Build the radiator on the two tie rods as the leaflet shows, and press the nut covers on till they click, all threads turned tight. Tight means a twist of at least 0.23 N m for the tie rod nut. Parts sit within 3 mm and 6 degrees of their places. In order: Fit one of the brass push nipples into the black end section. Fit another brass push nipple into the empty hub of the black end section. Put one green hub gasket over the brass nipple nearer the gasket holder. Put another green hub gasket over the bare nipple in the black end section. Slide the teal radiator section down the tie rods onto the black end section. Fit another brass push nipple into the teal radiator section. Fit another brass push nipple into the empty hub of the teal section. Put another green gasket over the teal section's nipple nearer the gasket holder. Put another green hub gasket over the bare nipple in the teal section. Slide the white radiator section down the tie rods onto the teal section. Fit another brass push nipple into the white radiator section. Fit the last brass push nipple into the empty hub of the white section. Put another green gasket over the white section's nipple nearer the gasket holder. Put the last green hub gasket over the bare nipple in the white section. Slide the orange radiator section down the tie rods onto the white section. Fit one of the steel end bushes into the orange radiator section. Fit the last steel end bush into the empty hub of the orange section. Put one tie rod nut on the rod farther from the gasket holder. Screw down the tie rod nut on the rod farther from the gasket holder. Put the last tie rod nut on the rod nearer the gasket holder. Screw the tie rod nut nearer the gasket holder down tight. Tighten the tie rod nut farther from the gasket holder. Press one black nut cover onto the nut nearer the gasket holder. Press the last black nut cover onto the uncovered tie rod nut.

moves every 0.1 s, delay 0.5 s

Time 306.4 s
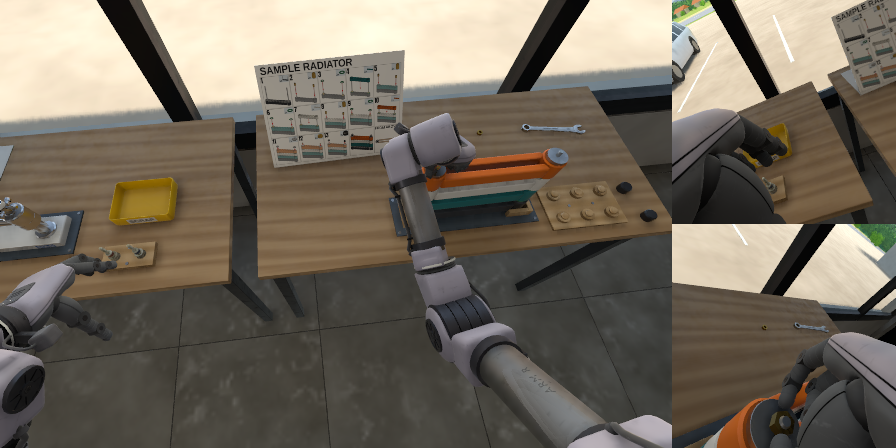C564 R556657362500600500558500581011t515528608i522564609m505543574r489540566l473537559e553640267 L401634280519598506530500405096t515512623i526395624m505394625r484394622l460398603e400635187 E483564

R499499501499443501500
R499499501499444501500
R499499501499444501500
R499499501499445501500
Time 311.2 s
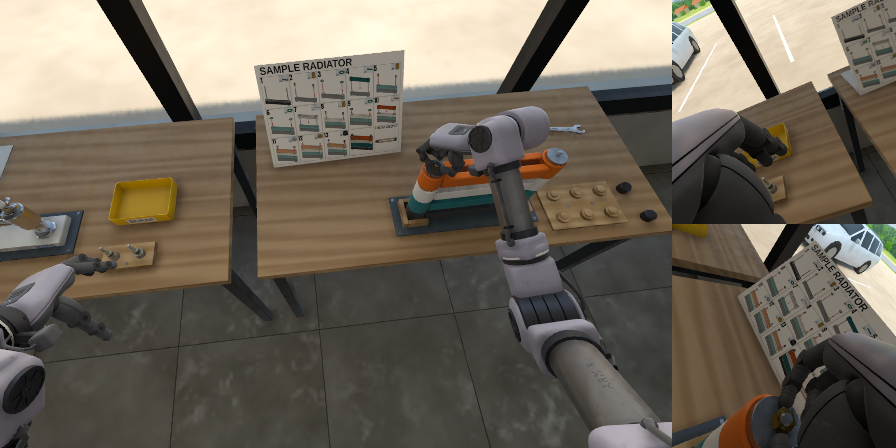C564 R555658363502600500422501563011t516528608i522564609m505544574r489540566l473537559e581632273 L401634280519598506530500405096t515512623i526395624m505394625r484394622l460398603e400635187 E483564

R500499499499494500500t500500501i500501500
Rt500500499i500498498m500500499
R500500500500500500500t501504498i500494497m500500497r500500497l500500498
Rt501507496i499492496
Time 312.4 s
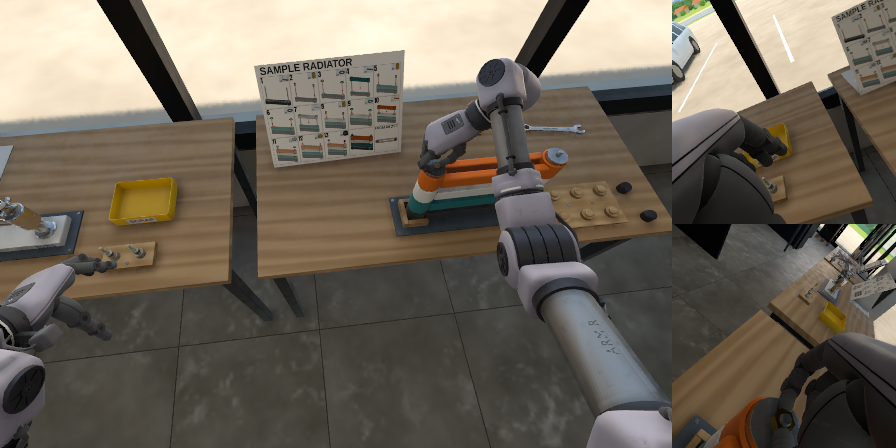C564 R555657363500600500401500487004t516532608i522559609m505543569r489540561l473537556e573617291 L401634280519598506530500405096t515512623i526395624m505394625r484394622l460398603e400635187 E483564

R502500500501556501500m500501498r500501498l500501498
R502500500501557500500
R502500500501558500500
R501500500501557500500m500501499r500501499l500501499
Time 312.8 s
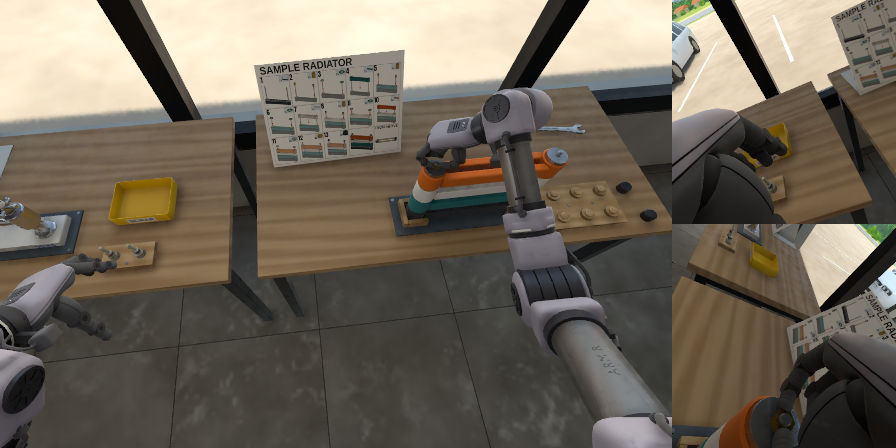C564 R555657364501600500415501553003t515533608i522558609m505543566r488541558l473538554e582630276 L401634280519598506530500405096t515512623i526395624m505394625r484394622l460398603e400635187 E483564

R501500499500558500500
R501500499499556500500
R501500499499556499500
R500500499499556499500
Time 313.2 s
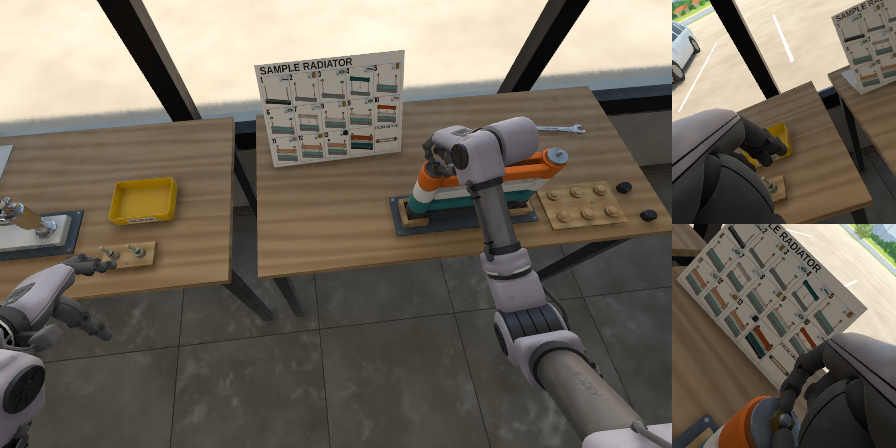C564 R556657363500600500469500595004t515533608i522558609m505544564r488542556l473539552e576638267 L401634280519598506530500405096t515512623i526395624m505394625r484394622l460398603e400635187 E483564

R500500499500557499500
R500500499500557499500
R499500499499556500500t503507498i500494497l500501500
R499500499499545500500t501503499i500497499
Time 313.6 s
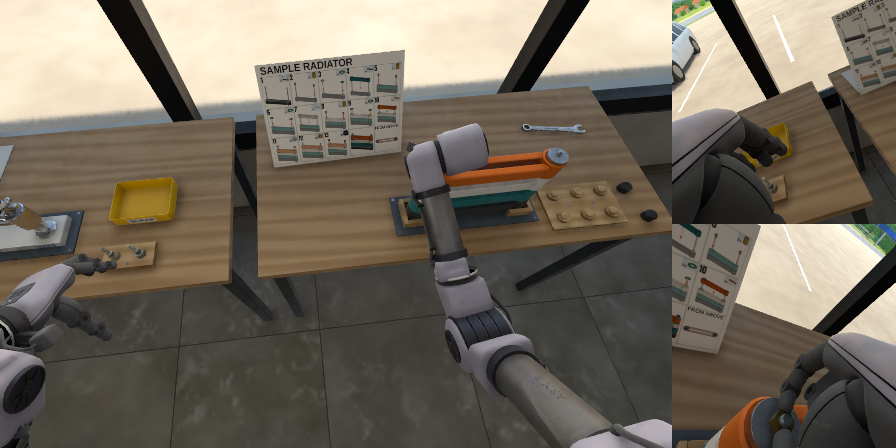C564 R556657363499600501548500588004t514532608i522558609m505545563r488543555l472540551e556641265 L401634280519598506530500405096t515512623i526395624m505394625r484394622l460398603e400635187 E483564

R500499499499530500500t501500500i500500501l500499500
R500500499498512500500t500499500i500501500l500499500
R501500500498494500500
R501501500499473500500t500500499i500501499
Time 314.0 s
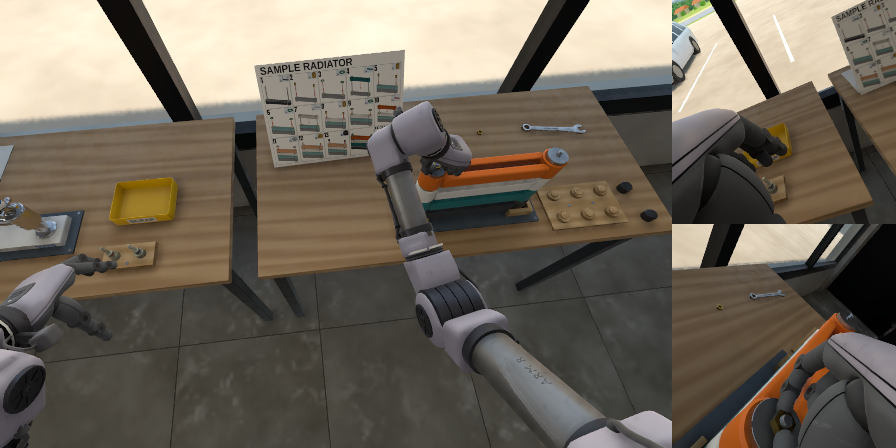C564 R556658362500600502597499526004t514532608i522558609m505545563r488543555l472540551e543633275 L401634280519598506530500405096t515512623i526395624m505394625r484394622l460398603e400635187 E483564

R501501501499456500500t500499499i500502499
R501501500499448500500t500497500i500504500
R502500501500445500500t500496500
R502500502500443500500t501497500
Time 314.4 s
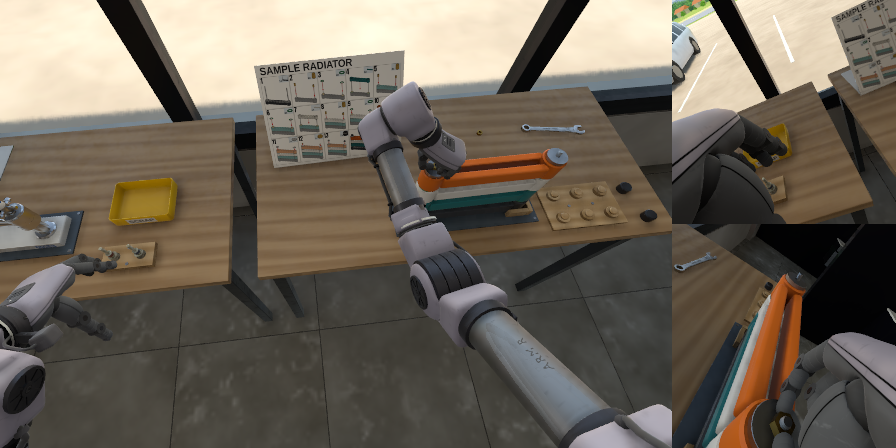C564 R556657362501600501600499495007t513530609i522559610m505545563r488543555l472539551e540625283 L401634280519598506530500405096t515512623i526395624m505394625r484394622l460398603e400635187 E483564

R501500502500443500500t501501500i500502500m500499505r500498504l500499503
R500500502500442500500t501502500m500498507r500499505l500499504
R499500502500444500500t501502500m500498508r500499505l500499505
R499500502500444501500m500500506r500499506l500499505
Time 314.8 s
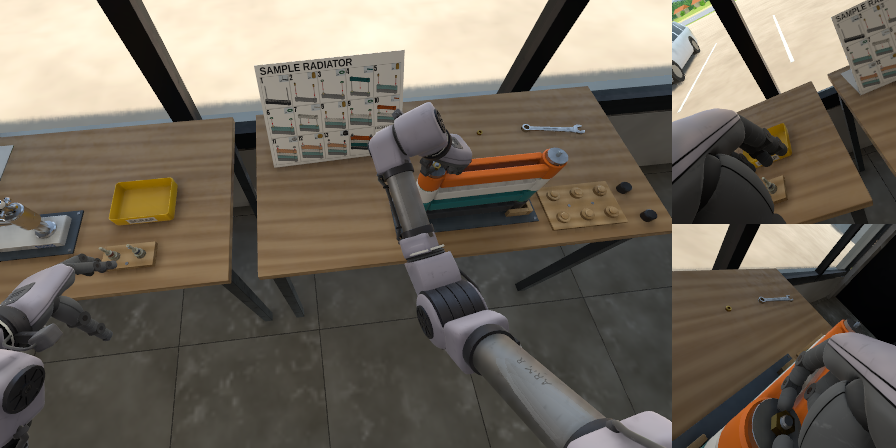C564 R556658362500600500586500551011t513527608i522562609m505545563r488543555l472539551e543634274 L401634280519598506530500405096t515512623i526395624m505394625r484394622l460398603e400635187 E483564

R499500502500444501500t501501500r500499505
R499499501499444501500r500499504l500500503
R498499501499443501500m500500501
R498499501499443502500
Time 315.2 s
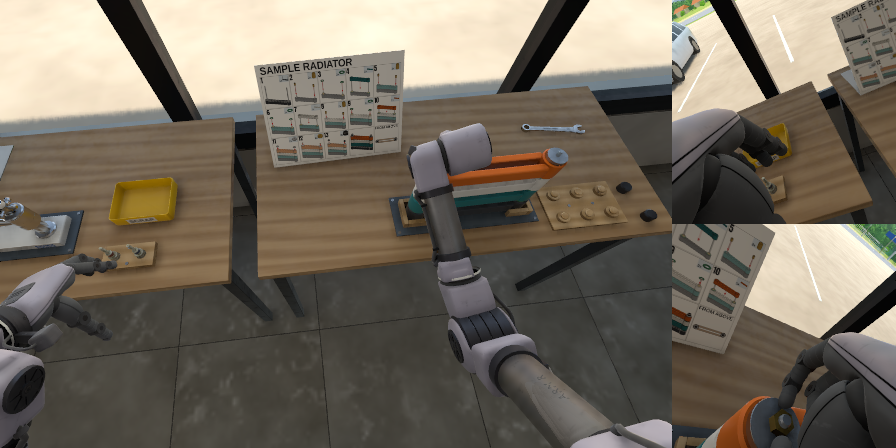C564 R556658363502600500512500599011t515527608i522564609m505543570r488542560l473538555e562642265 L401634280519598506530500405096t515512623i526395624m505394625r484394622l460398603e400635187 E483564

R499499501499442501500m500500501
R499499501499445501500
R498499500499446501500
R498499499499455501500t500504500i500496500
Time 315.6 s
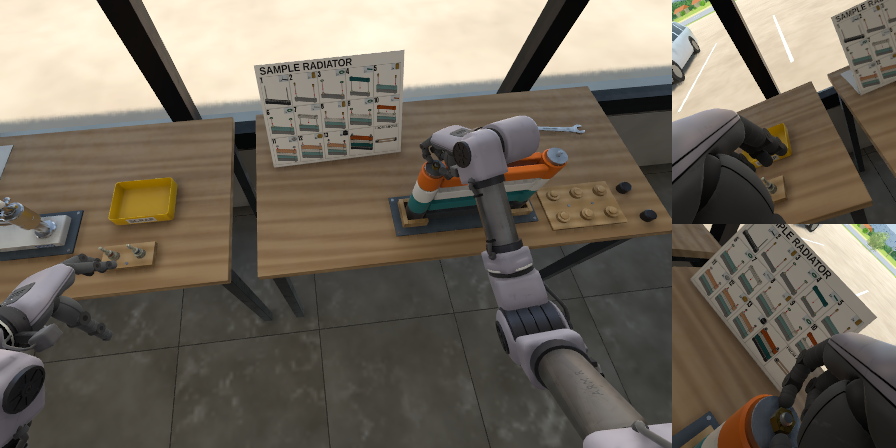C564 R556658363502600500445501584011t515528608i522564609m505544573r489540565l473538559e577638268 L401634280519598506530500405096t515512623i526395624m505394625r484394622l460398603e400635187 E483564

R498498499499469500500t500505500
R500500499499489500500i500495500
R500500500499507500500i500500501
R501501500500527500500t500500499i500499499l500500499
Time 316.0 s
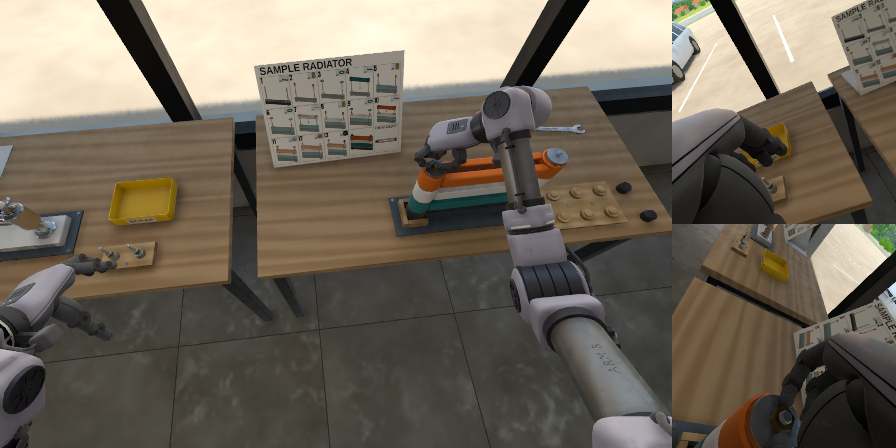C564 R555658364501600501400501508011t515528608i522564609m505544574r489540566l473538560e577622286 L401634280519598506530500405096t515512623i526395624m505394625r484394622l460398603e400635187 E483564

R501501500500543500500t501503498i500495497m500500497r500500498l500500498
R502501499500552500500t501506497i499492496r500500497l500500497
R502500500501556500500m500500497r500500497
R502500500501557501500t501507498i499492497m500500497r500500497l500500498
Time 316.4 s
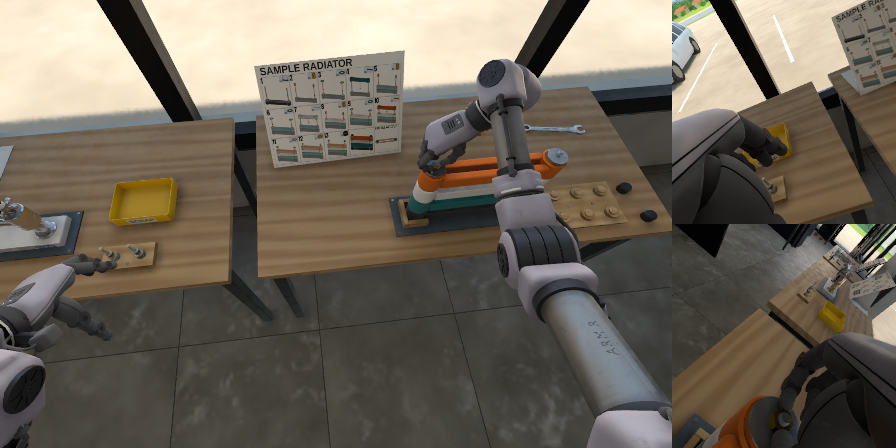C564 R555657364500600500401500484005t515532608i522560610m505544574r489540566l473538560e572616292 L401634280519598506530500405096t515512623i526395624m505394625r484394622l460398603e400635187 E483564

R502500499501557501500m500500497r500500497l500500498
R501500499501556500500t502508498m500500497r500500497l500500498
R501500499501557500500t502508497m500500497r500501497l500500498
R501500499501557500500
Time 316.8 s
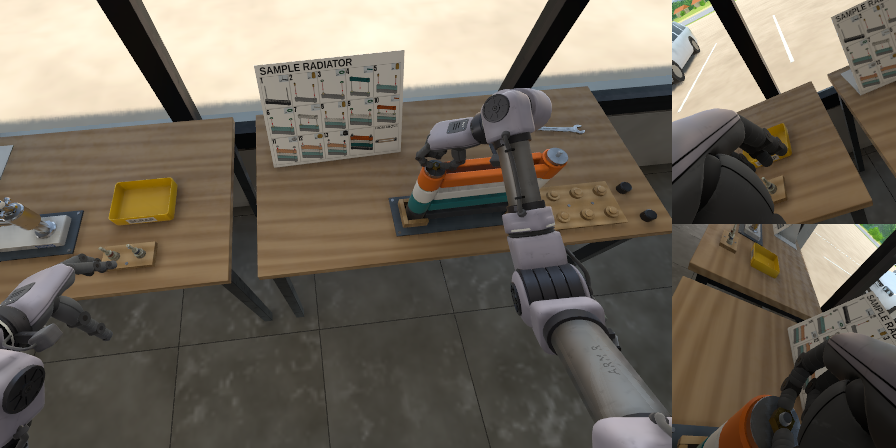C564 R555658364502600500415501553004t515532607i522559609m505544571r489540563l473538557e581630276 L401634280519598506530500405096t515512623i526395624m505394625r484394622l460398603e400635187 E483564

R501500499500557500500m500500497r500501498l500501498
R500500499500556499500
R500500499500557499500m500500497r500501498l500501498
R499500499500557499500
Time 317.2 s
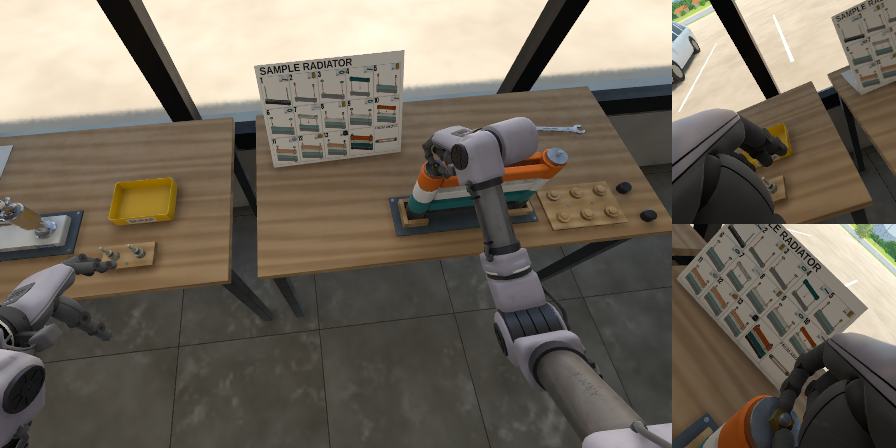C564 R556658363500600500470500595004t515532608i522558609m505544568r489540560l473538555e576638267 L401634280519598506530500405096t515512623i526395624m505394625r484394622l460398603e400635187 E483564

R499500499499557500500
R499500500499555500500m500501499r500501499l500501499
R499500500499555500500t503507497i500494497
R499499500499546499500t502503499i500497499
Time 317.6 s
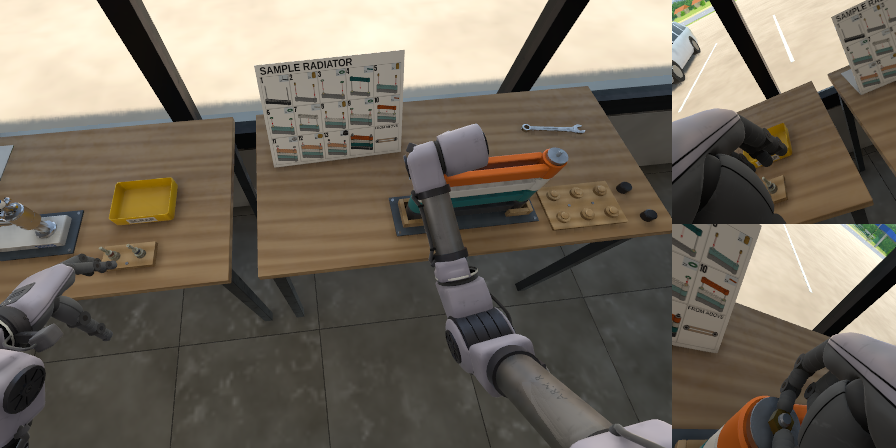C564 R556658362500600501548499588004t515532608i522558609m505544564r488541557l473539553e556641265 L401634280519598506530500405096t515512623i526395624m505394625r484394622l460398603e400635187 E483564

R499499500499532499500t501500500i500501500m500499501r500499501l500499501
R500500500499517500500
Rt501500500i500501500
Rt500499500i500501500
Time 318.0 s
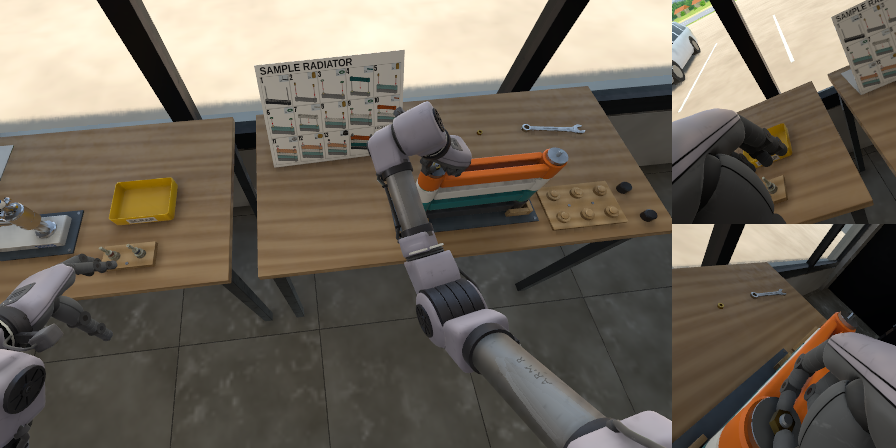C564 R556658362500600501596500527004t514532608i522558609m505544562r488543556l472540551e543633275 L401634280519598506530500405096t515512623i526395624m505394625r484394622l460398603e400635187 E483564

Rt500498500i500502500
Rt500497500i500504500
Rt501497499i500503500
hold
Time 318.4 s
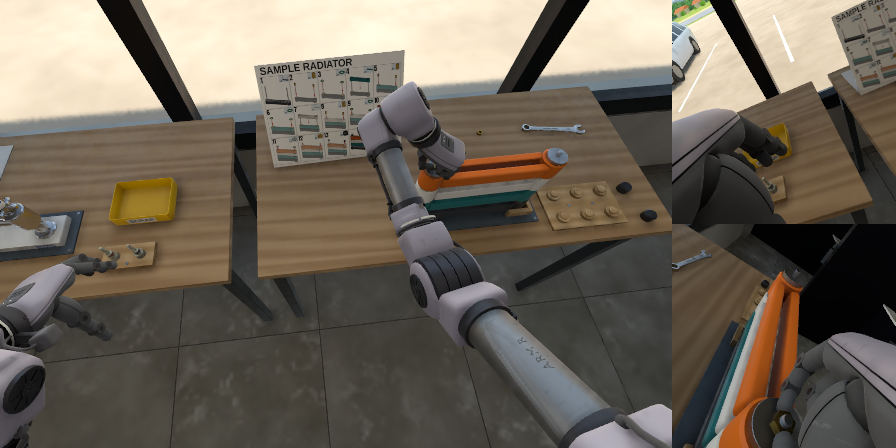C564 R555658362501600501599499487006t514531608i522559609m505544563r488542556l473539552e539623284 L401634280519598506530500405096t515512623i526395624m505394625r484394622l460398603e400635187 E483564

R500500500500497500500t501500500i500501500m500500504r500499504l500499503
R500500500500490500500t501501501i500501500m500500506r500499505l500499505
R500500500500479500500i500501500m500499507r500498506l500499505
R501500500500463500500m500500506r500499505l500500504
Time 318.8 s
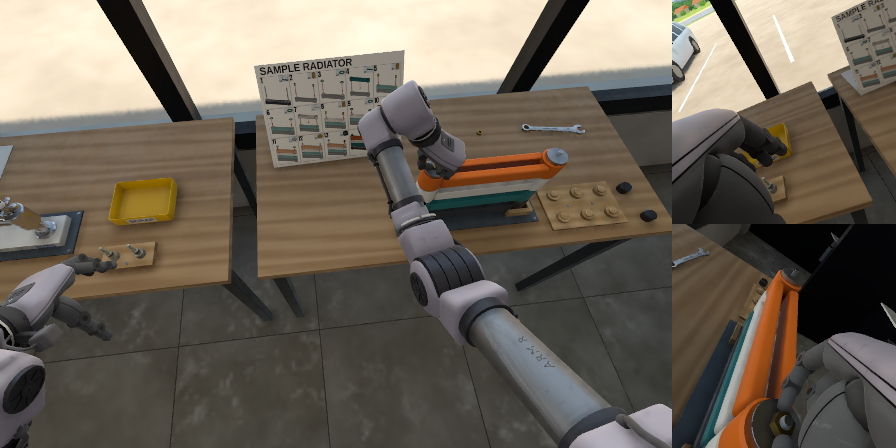C564 R556658362501600501599499487010t514528608i522562609m505544563r488542556l473539552e540623285 L401634280519598506530500405096t515512623i526395624m505394625r484394622l460398603e400635187 E483564

R501501500499451500500t500501500m500500504r500500504
R502501501500445499500m500501503l500500502
R502500502500444500500
R502500502500444500500r500500501
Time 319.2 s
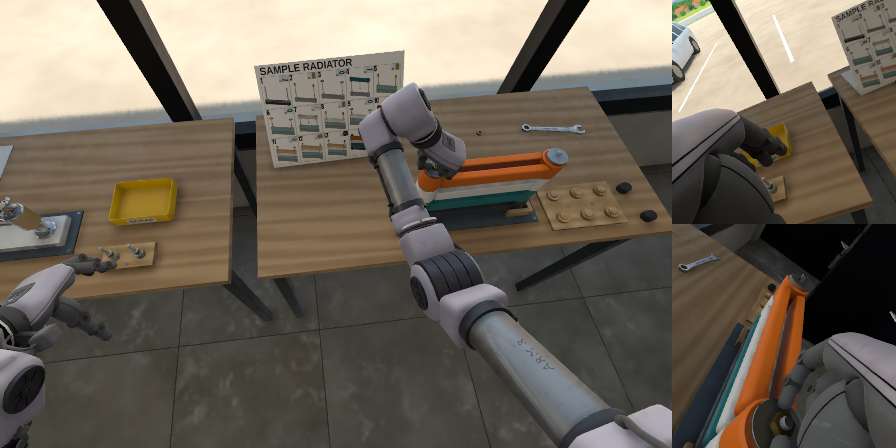C564 R556658362500600501600500497011t515527608i522564609m505543568r489541561l473538556e540624284 L401634280519598506530500405096t515512623i526395624m505394625r484394622l460398603e400635187 E483564

R501500502500444500500
R500500502500443500500
R499499502500443500500
R499500502500443501500
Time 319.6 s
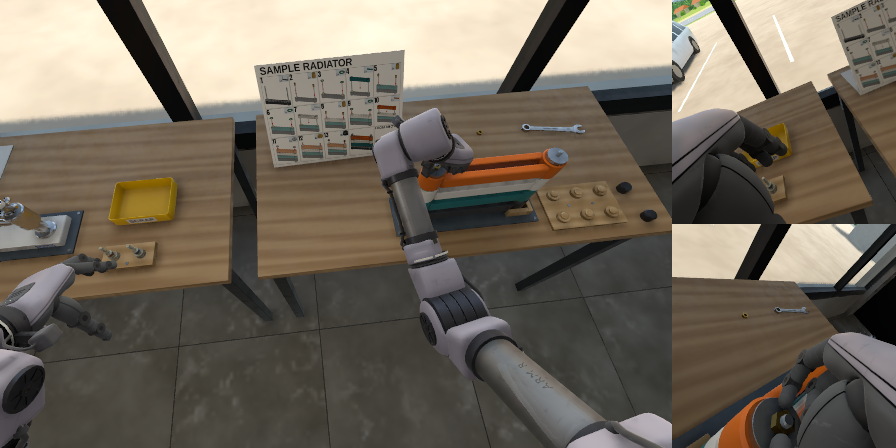C564 R556658362500600500578500562011t515528608i522564610m505544574r489540565l473538559e545636272 L401634280519598506530500405096t515512623i526395624m505394625r484394622l460398603e400635187 E483564

R499500502500443501500
R499500501499444501500
R499499501499443501500
R499500501499444501500
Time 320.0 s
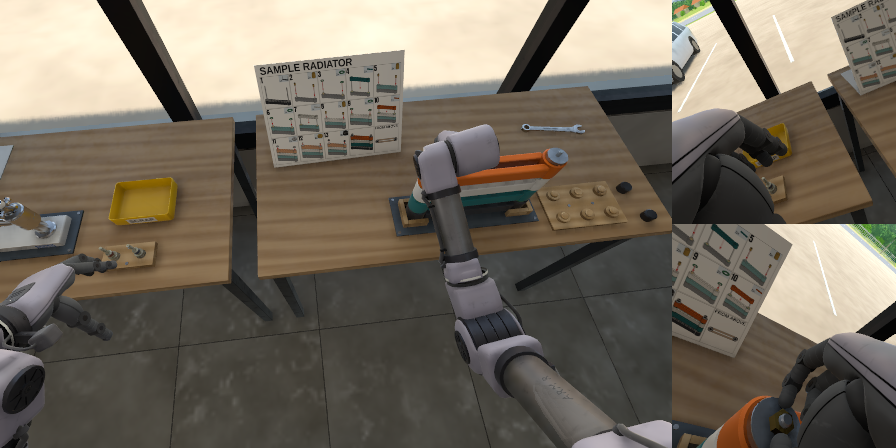C564 R556658363501600500510500599011t515528608i522564609m505544574r489540566l473538559e560642265 L401634280519598506530500405096t515512623i526395624m505394625r484394622l460398603e400635187 E483564

R499500500499443501500
R499499500498444501500
R499499499499450501500t500502500i500498500
R498499499499462500500t500505500i499496500
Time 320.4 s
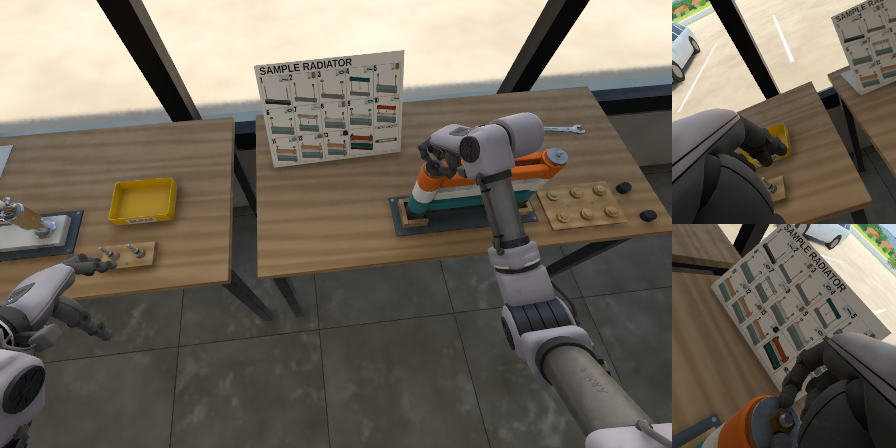C564 R555658363502600501435501576011t515528608i522564609m505544574r489540566l473538559e579636269 L401634280519598506530500405096t515512623i526395624m505394625r484394622l460398603e400635187 E483564

R499500499500480500500i499495500
R500500500500500500500i499495500
R501500500500519500500t500498500i500499500
R501501500500538499500t501501498i500497498m500500499r500500499l500500499
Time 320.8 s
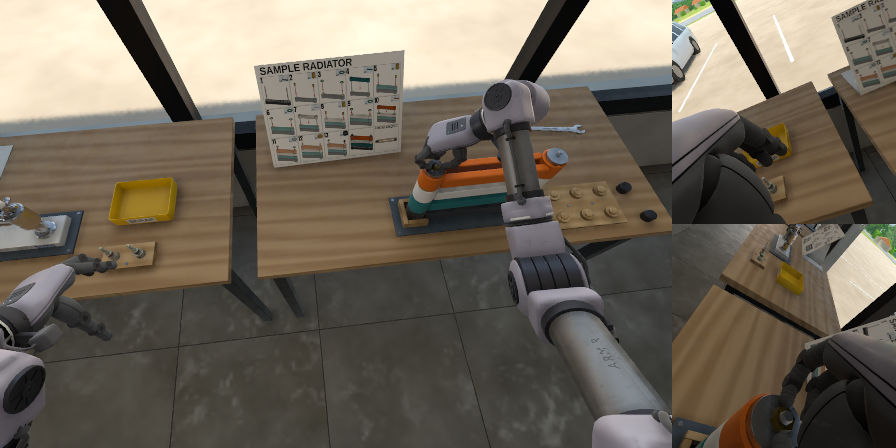C564 R555658364501600501400501507010t515529608i522564609m505544574r489540566l473538560e579624284 L401634280519598506530500405096t515512623i526395624m505394625r484394622l460398603e400635187 E483564

R502501500500549500500t501505497i500495496m500500497r500500497l500500497
R502501500500556501500t501508497i499493496
R502500500501557501500m500500497r500500497l500500498
R502499500501557501500i499492497m500500497r500500497l500500498
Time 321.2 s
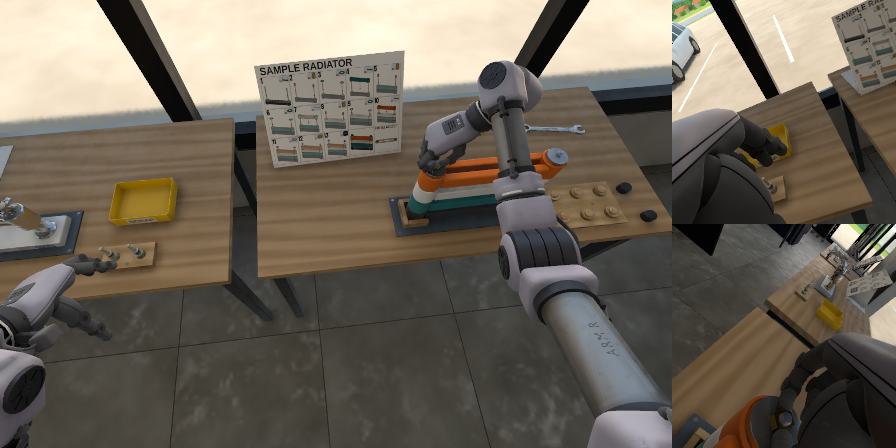C564 R555658364500600501401500488005t515532609i522560610m505544574r489540566l473538560e573616291 L401634280519598506530500405096t515512623i526395624m505394625r484394622l460398603e400635187 E483564

R502499500501556501500m500500497l500500498
R502500499501556500500t502507498m500500497r500500497l500500498
R501500499501557500500m500500497l500501498
R501500499500557500500t502508497m500500497r500501497l500501498
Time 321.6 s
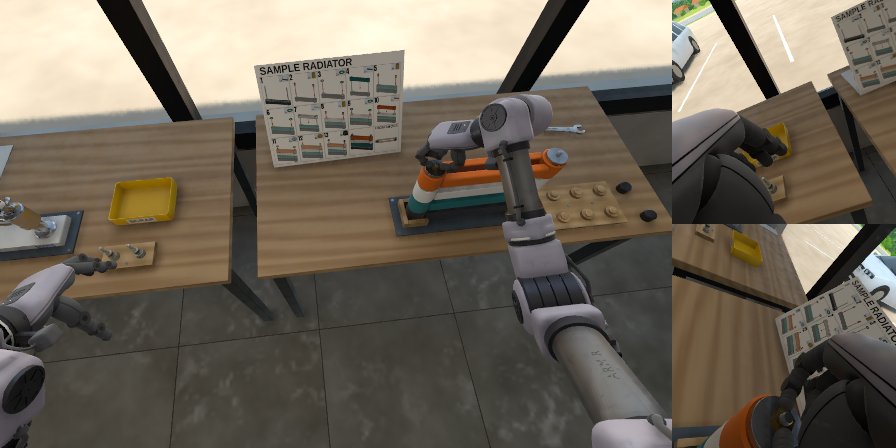C564 R555658364501600500417501555004t515532607i522559609m505544571r489540563l473538557e581629277 L401634280519598506530500405096t515512623i526395624m505394625r484394622l460398603e400635187 E483564

R501500499500556499500
R501500499499556499500m500500497r500501498l500501498
R500500499499557499500
R500500499500556499500
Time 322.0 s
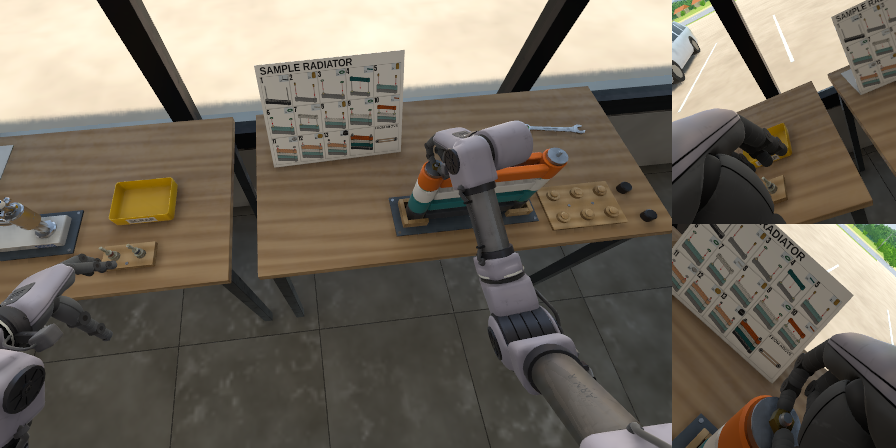C564 R556658363500600501482499598004t515532608i522559609m505544567r489540560l473538554e574640266 L401634280519598506530500405096t515512623i526395624m505394625r484394622l460398603e400635187 E483564

R499500499500556499500t502508497m500501499r500501499l500501499
R499500499499556500500
R499500500499551500500t501505498i500496498
R500500500499537500500t501501500i500499500m500499500r500499501l500499501
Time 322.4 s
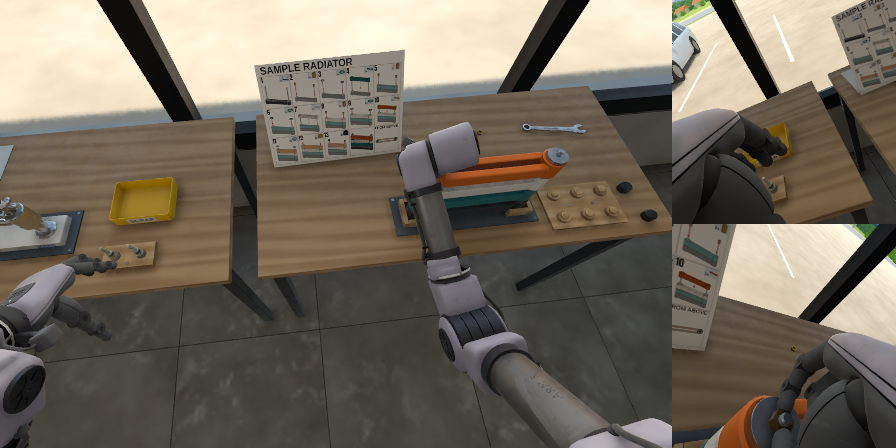C564 R556658362499600501559500581004t515532608i522558609m505544564r488542557l472539552e554641266 L401634280519598506530500405096t515512623i526395624m505394625r484394622l460398603e400635187 E483564

R500499500499520500500t501500500i500501500
R501500500498501500500t501499500
R501501500498482500500i500501500
R501501500499463500500t501499500i500501500
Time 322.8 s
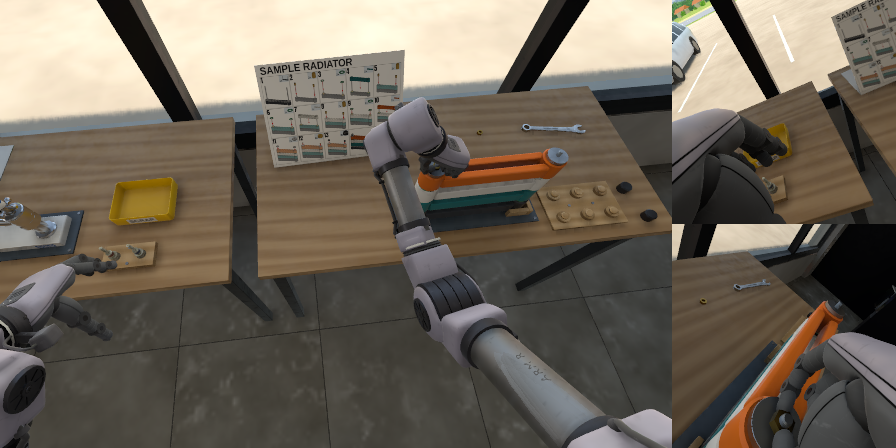C564 R556658362500600501599500516005t514532608i522558609m505545562r488542556l472540551e542631277 L401634280519598506530500405096t515512623i526395624m505394625r484394622l460398603e400635187 E483564

R501501500499450500500t501497500i500504500
R502501501500444500500
R502500502500443500500t500497500
R501500501500444500500
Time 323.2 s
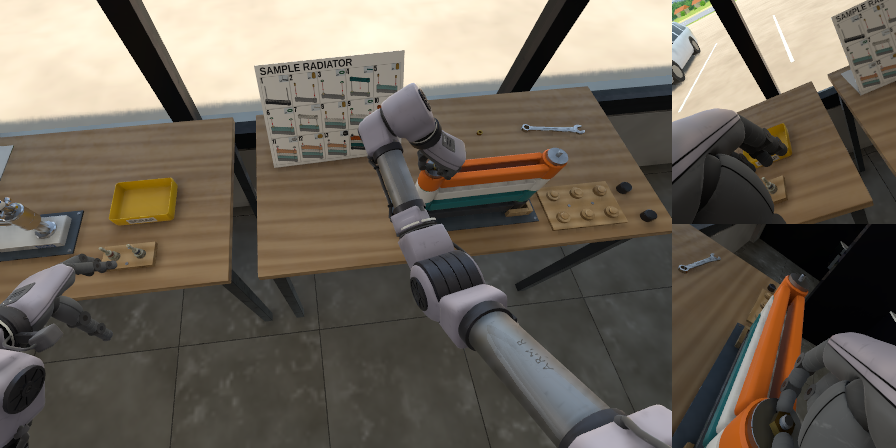C564 R556658362501600501600499496007t514530608i522559609m505544563r488541557l472539552e540624283 L401634280519598506530500405096t515512623i526395624m505394625r484394622l460398603e400635187 E483564

R500500502500444500500
R500500502500444500500t500501500i500501500m500499505r500499504l500499503
R500500502500444500500t500502500m500499506l500499504
R499500502499442501500i500501500m500500506r500499505l500499504
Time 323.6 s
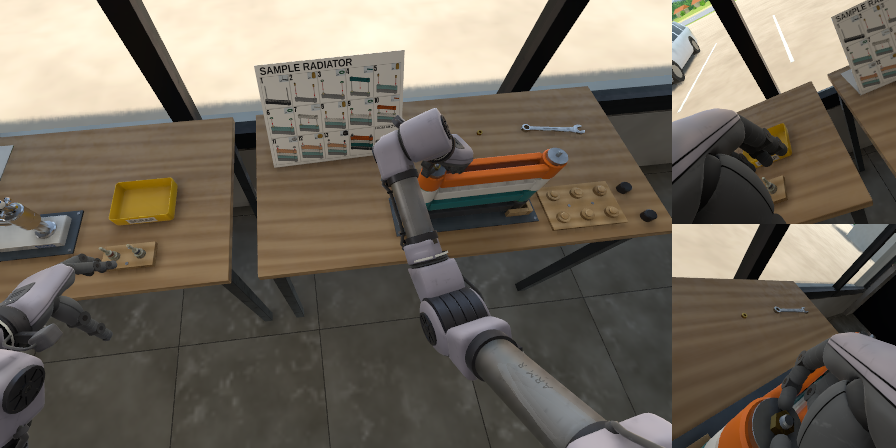C564 R556658362500600500572500569012t515527608i522563609m505544563r488541557l472539552e548638269 L401634280519598506530500405096t515512623i526395624m505394625r484394622l460398603e400635187 E483564

R498500502499443501500m500500505r500500504l500499503
R498500501499444501500
R498500501499443501500m500500502
R499500501499443501500l500500501
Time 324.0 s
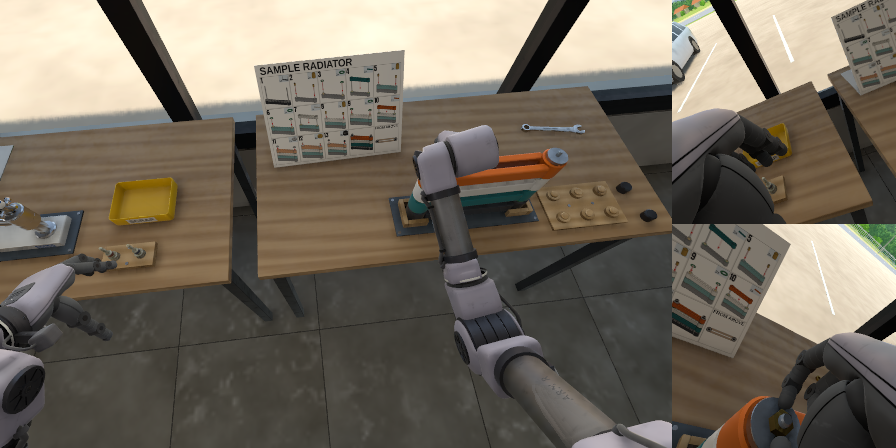C564 R556658363502600500511499599012t515526608i522564609m505543565r488541559l473539553e560642265 L401634280519598506530500405096t515512623i526395624m505394625r484394622l460398603e400635187 E483564

R499500500499444501500
R498500499498444501500i500501501
R498500499498449501500t501503501i500498501m500501503r500500502l500500502
R498500499499463501500t500505500i499496500
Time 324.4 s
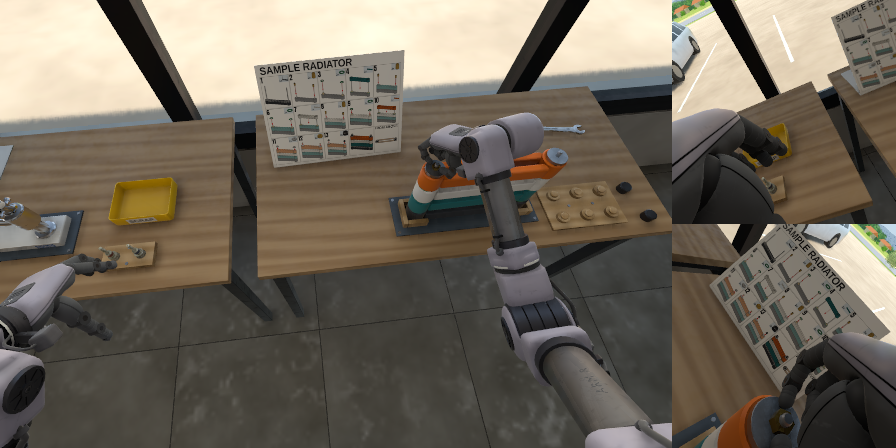C564 R555658364502600501428501569010t515528608i522564609m505543572r489540564l473537557e581634272 L401634280519598506530500405096t515512623i526395624m505394625r484394622l460398603e400635187 E483564

R499500499500477500500i499495500
R500500499500490500500t500503500i500495500
Rt501499499i500499499m500500499
Rt501503498i500497498m500500498r500500499l500500498
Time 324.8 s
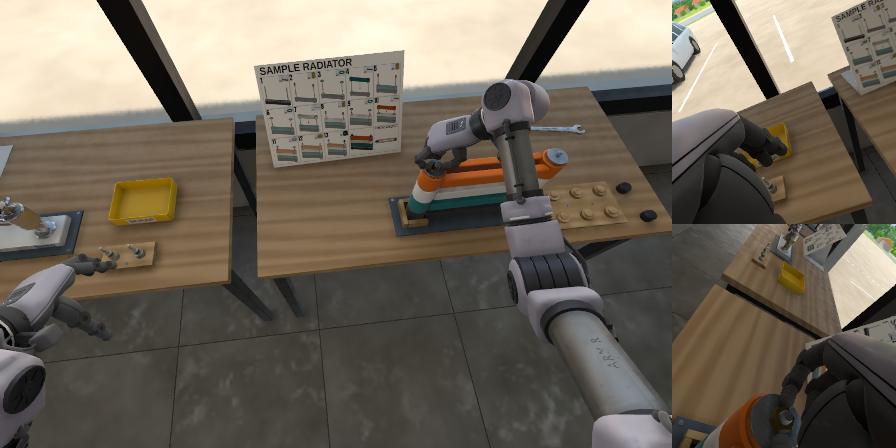C564 R555658364501600501400501507010t515528608i522564609m505543572r489541564l473538558e578624284 L401634280519598506530500405096t515512623i526395624m505394625r484394622l460398603e400635187 E483564

Rt501506497i500494496m500500497r500500497
R500500500500503499500t501507497m500500497l500500497
R500500500500510500500t501508498i500492497m500500497r500500497
R501499501500522500500m500500497r500500497l500500498
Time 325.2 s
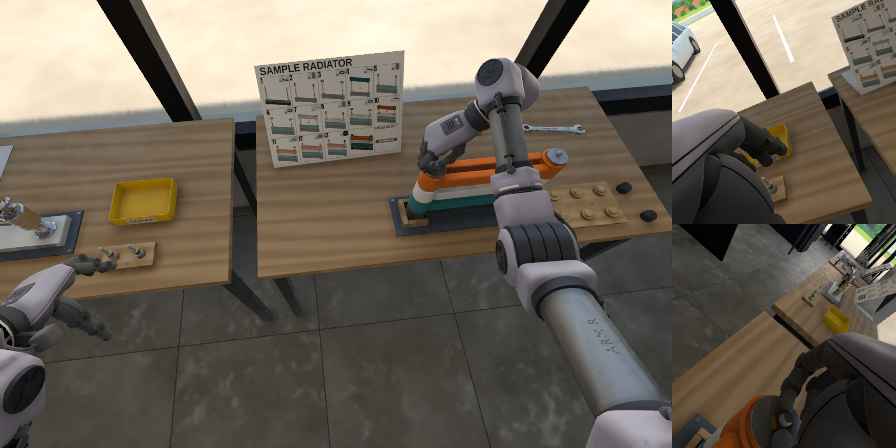C564 R555658363500600500402500478006t516531608i522560610m505544574r489541566l473538560e572615293 L401634280519598506530500405096t515512623i526395624m505394625r484394622l460398603e400635187 E483564

R502500501500537500500t501508497m500500497l500500498
R502500501501549500500m500500497r500500497l500500498
R502500500501554500500m500500497l500500498
R502500500501555501500m500500497r500501497l500501498
R502500500501556501500
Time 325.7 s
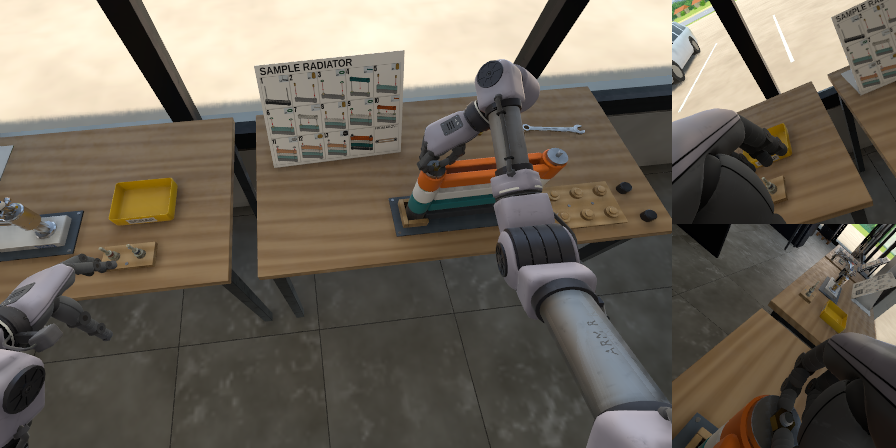C564 R555658363501600500401501484004t515532608i522559609m505544571r489541563l473538557e573616291 L401634280519598506530500405096t515512623i526395624m505394625r484394622l460398603e400635187 E483564

R502500500501556501500m500500497r500501498l500501498
R501500500501557500500
R501500500500557500500
R501500499500557500500m500501499r500501499l500501499
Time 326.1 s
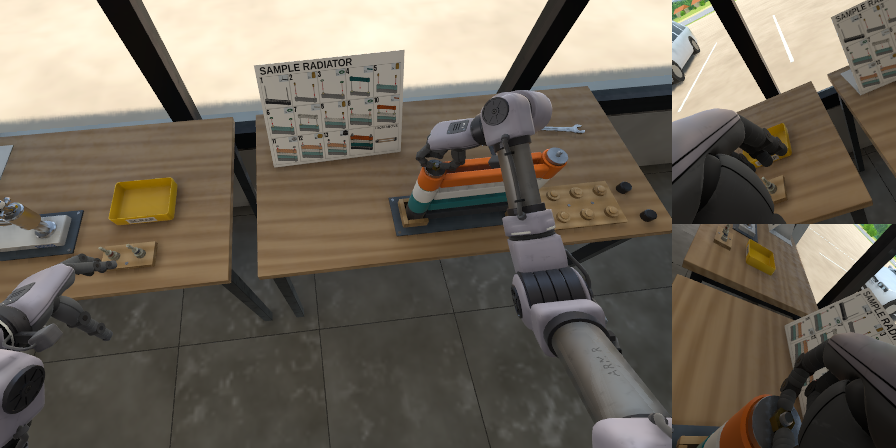C564 R555658363501600500411501546003t515533608i522559609m505544567r488541559l473538554e581629277 L401634280519598506530500405096t515512623i526395624m505394625r484394622l460398603e400635187 E483564

R501500499500557499500
R501500499500557499500
R500500499499556499500
R500500499499556499500
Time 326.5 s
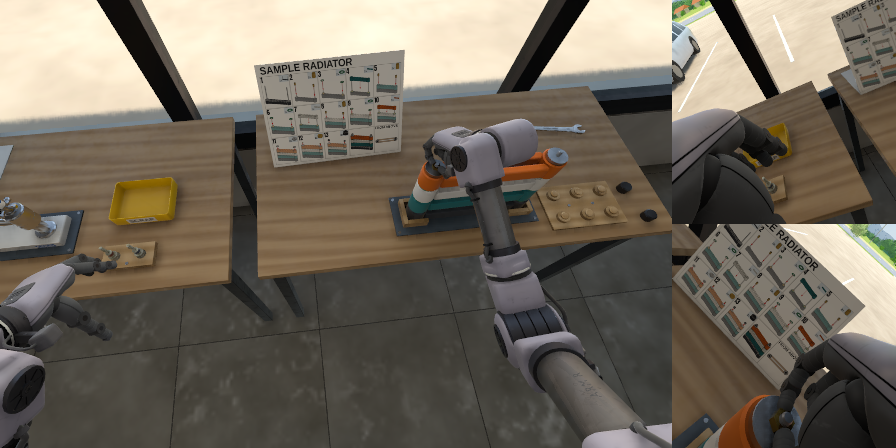C564 R556658363500600501481499598004t514533608i522559609m505544563r488542556l473539552e569641265 L401634280519598506530500405096t515512623i526395624m505394625r484394622l460398603e400635187 E483564

R499500499499557500500
R499500499499555500500
R500500499499550499500t502505499i500496498
R500500499499538499500t501501500i500499500
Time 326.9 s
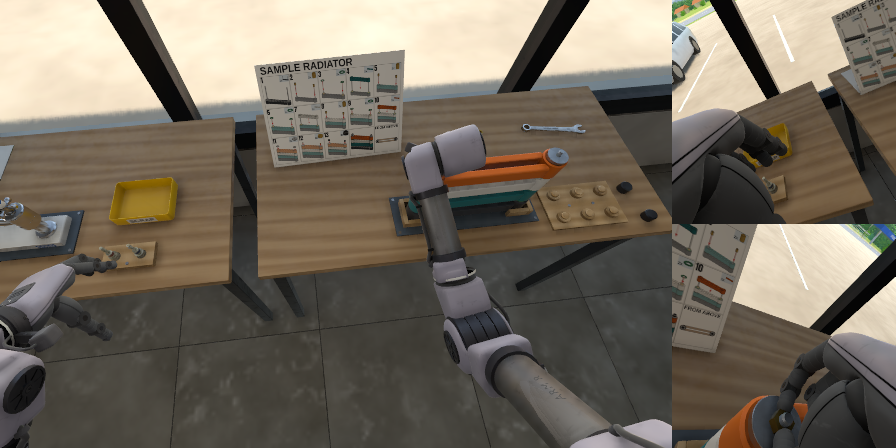C564 R556658362499600501550499586004t514533608i522558609m505545562r488543556l472540551e554641266 L401634280519598506530500405096t515512623i526395624m505394625r484394622l460398603e400635187 E483564

R500500500499520500500t501499500i500501500
R501500500499500500500
R501500500499482500500t501499500i500501500
R501501500499463500500i500501500
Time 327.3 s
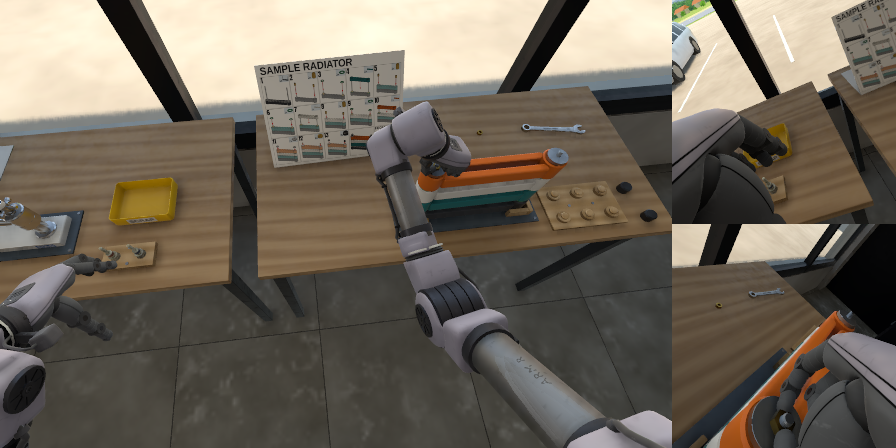C564 R556658362500600501597500525004t514532608i522558609m505545562r488543556l472540551e542631277 L401634280519598506530500405096t515512623i526395624m505394625r484394622l460398603e400635187 E483564

R501501501499451500500t500497500i500504500
R502501500499446500500t500496499
R502501501499444500500
R501500502500444500500
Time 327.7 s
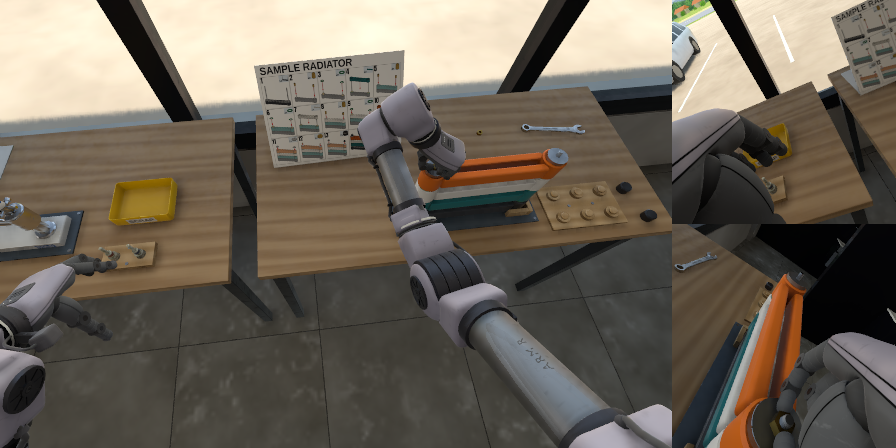C564 R556658362501600501600499493007t513530608i522559610m505545562r488543556l472540551e540624283 L401634280519598506530500405096t515512623i526395624m505394625r484394622l460398603e400635187 E483564

R500500502500444500500t500501500i500501500
R499500502500443500500t500502501i500501500m500500501r500500501
R499500502500443501500i500502500m500499503r500499502l500499502
R499500502500443501500m500499503r500499503
